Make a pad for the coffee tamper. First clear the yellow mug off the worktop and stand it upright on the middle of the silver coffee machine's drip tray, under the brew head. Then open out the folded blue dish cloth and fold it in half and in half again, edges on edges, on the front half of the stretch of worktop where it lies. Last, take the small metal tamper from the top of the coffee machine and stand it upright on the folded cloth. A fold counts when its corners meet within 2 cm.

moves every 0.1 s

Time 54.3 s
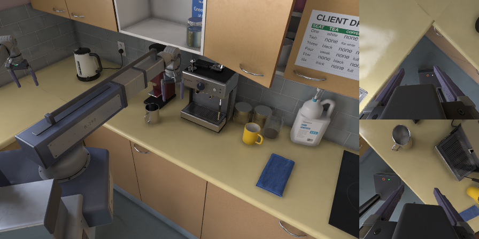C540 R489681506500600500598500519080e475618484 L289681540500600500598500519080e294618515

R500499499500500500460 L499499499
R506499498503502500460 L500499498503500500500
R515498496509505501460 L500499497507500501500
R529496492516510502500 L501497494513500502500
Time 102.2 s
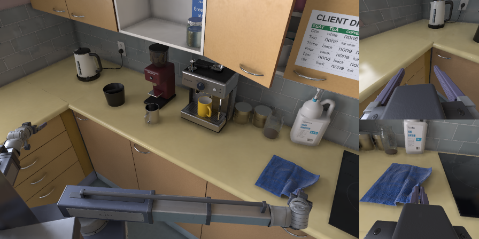C540 R627731404548547574584500446002e573701360 L294730515483546587598500519080e309701436

R465482519507499495500
R465488519
R464495518
R464501519499499501500
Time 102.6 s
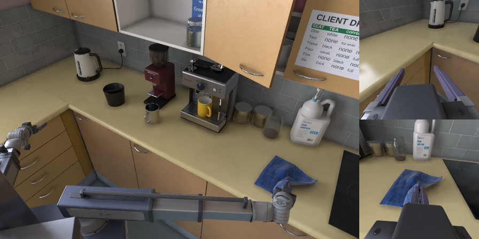C540 R613728411549542577584500446002e559701364 L294730515483546587598500519080e309701436

R465508519496499503500
R466513519493499504500
R471516515492499505500
R479514512493500504500
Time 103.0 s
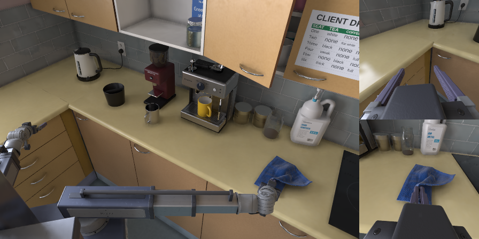C540 R601733418545551573585500447002e548701371 L294730515483546587598500519080e309701436

R489509506495500503500
hold
hold
hold
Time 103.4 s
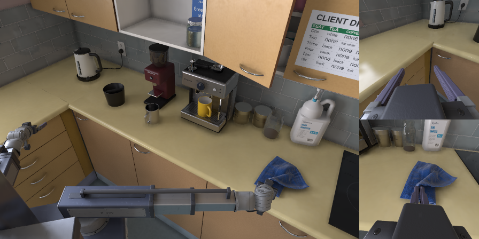C540 R599735419544554572585500447002e546701374 L294730515483546587598500519080e309701436

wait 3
R499498501
hold
hold
R496501503499503501500
R493503506498506502500
R489506510497510502500
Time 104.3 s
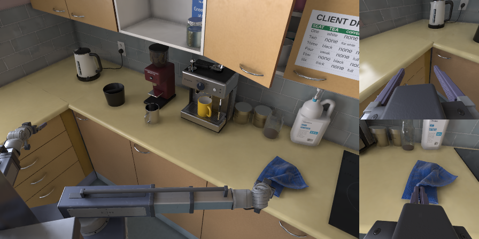C540 R598736420547555569582500443002e544701376 L294730515483546587598500519080e309701436

R487508511496513503500
R486513512494512505500
R487516511492509507500
R490516510492505507500
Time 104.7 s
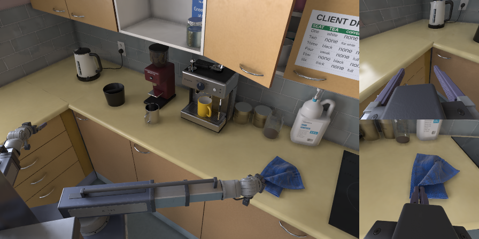C540 R593741424552564556573500432002e536701386 L294730515483546587598500519080e309701436

R492514507493502506500
R495508504
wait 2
R499499500500500500500
hold
R499499498
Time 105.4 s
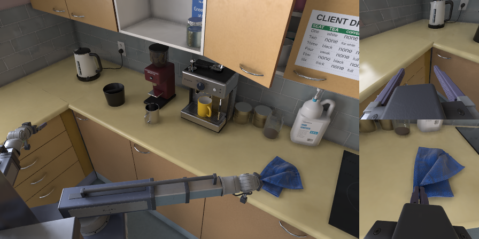C540 R592745426549569553573500432002e536701390 L294730515483546587598500519080e309701436

R500500494499501500500
R500501493499501501518
R499500495
hold
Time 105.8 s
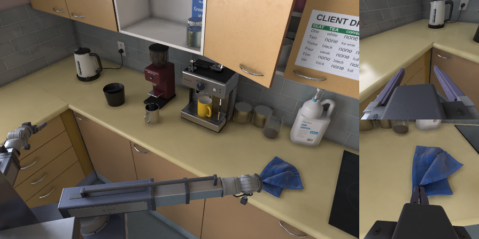C540 R592745424549570552572500431002e536701389 L294730515483546587598500519080e309701436

hold
hold
hold
hold
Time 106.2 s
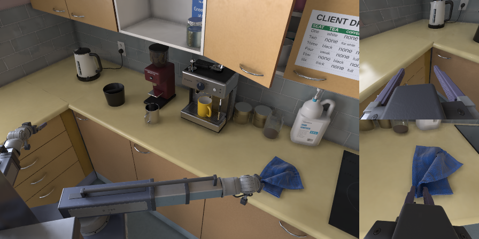C540 R592745424549570552572500431020e536701388 L294730515483546587598500519080e309701436

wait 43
R498499502
R495499504
R491498508
R488497511500500499500
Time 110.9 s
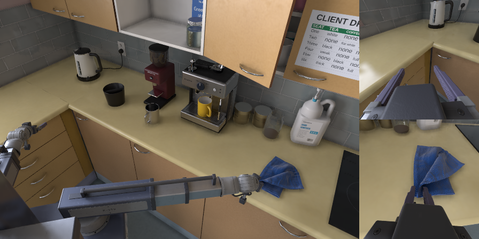C540 R591745425549570552572500431020e534701390 L294730515483546587598500519080e309701436

R487493510502500497500
R487485506506501494500
R496481502508503492511
R511480500507507492500
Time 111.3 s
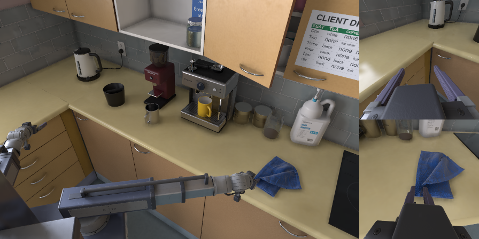C540 R586741428554564555571500430020e527701390 L294730515483546587598500519080e309701436

R529484500505512493500
R542488501504516495500
R549491501503518496500
R551492501502518497500
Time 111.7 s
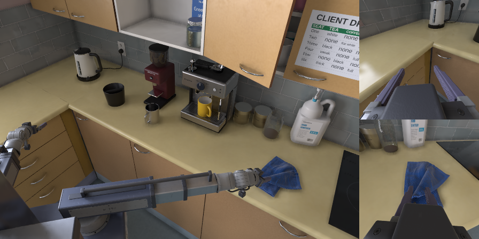C540 R601737428568557546557500418031e533701395 L294730515483546587598500519080e309701436

R550492501502518496500
R550491501502519496500
R544492501502517497500
R535493501501513497500
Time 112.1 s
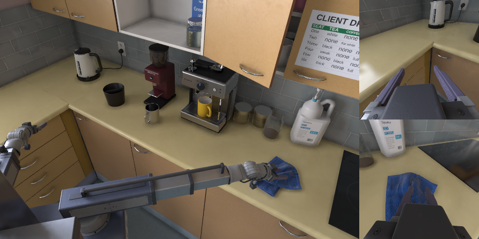C540 R618734428579553532538500407031e546701404 L294730515483546587598500519080e309701436

R522495500501509498500
R509496500
hold
R499498500
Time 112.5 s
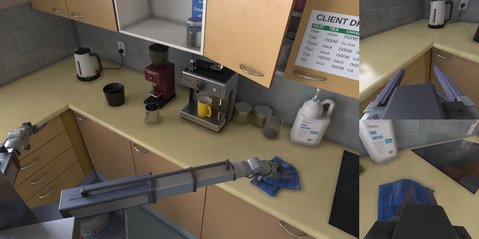C540 R626733428583551524528500404031e550701408 L294730515483546587598500519080e309701436

hold
R500499500
R502502497500503502500
R506505494500507504500
R510510490499512506500
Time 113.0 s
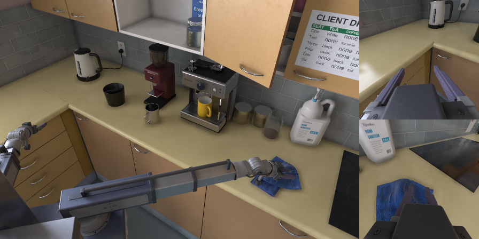C540 R627734427582553521524501403031e551701408 L294730515483546587598500519080e309701436

R513514487499516508500
R515515485499518509500
R515516485499518510500
R515516486499518511500
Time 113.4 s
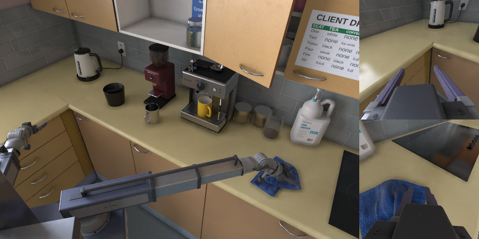C540 R633741422578563502502501400031e560701414 L294730515483546587598500519080e309701436

R513516487500516511500
R510514491500511510500
R506512494500506509469
R502507499
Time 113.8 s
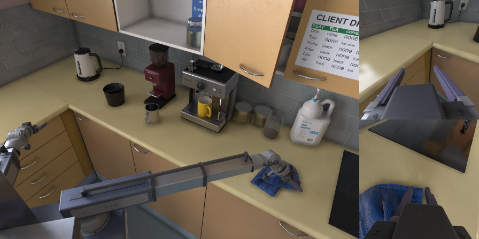C540 R638747418568573490485500401031e571701418 L294730515483546587598500519080e309701436

R500502502
R499499505500500500500
R500499507500500500500
R501499507
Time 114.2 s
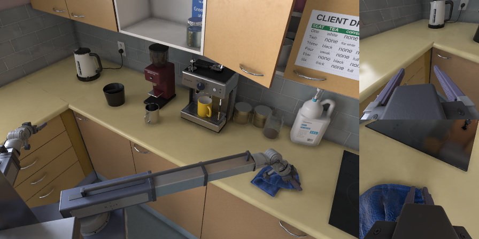C540 R638748419566574490485500401020e572701419 L294730515483546587598500519080e309701436

R501498507
hold
hold
R499499501
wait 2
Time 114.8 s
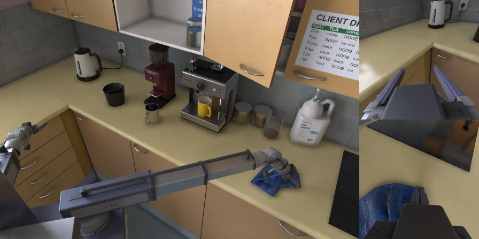C540 R639748421566574489485500401002e573701421 L294730515483546587598500519080e309701436

R499493501500499496500
R498487503500499492500
R496479507499497487500
R494473511498494485500
